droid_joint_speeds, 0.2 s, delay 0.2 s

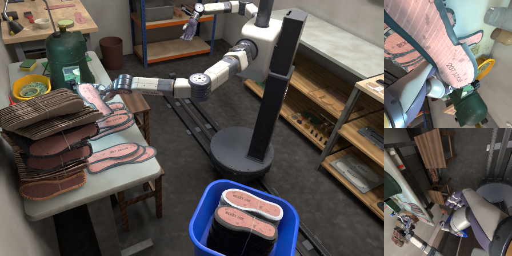R joints 92 53 -97 91 -39 56 -80, 568 -107 920, -9 100 2, 14 3 -99, 47, tips 15 16 124, 21 78 126, 4 77 125, -12 78 122, -28 80 109. L joints 68 82 -71 63 -58 39 -51, 633 667 909, 98 -20 4, -6 -11 99, 0, tips 13 -37 124, 21 -50 125, 5 -50 124, -12 -46 120, -28 -49 109. Torso joints 542. Base. Camera -275 1541 1706, 31 -69 -65, -89 -45 6

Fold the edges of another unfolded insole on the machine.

[-0.02, -0.01, 0.02, -0.03, 0.02, 0.10, -0.08, 0.51, 0.000, 0.000, 0.000, 0.000, 0.000, 0.000, 0.000, 0.000, 0.000, 0.000, 0.000, 0.000, 0.000, 0.000, 0.000, -0.13, 0.48, -0.06, 0.77, -0.07, -0.29, 0.33, 1.00, 0.000, 0.000, 0.000, 0.000, 0.000, 0.000, 0.000, 0.000, 0.000, 0.000, 0.000, 0.000, 0.000, 0.000, 0.000, 0.000, 0.000, 0.000, 0.00]
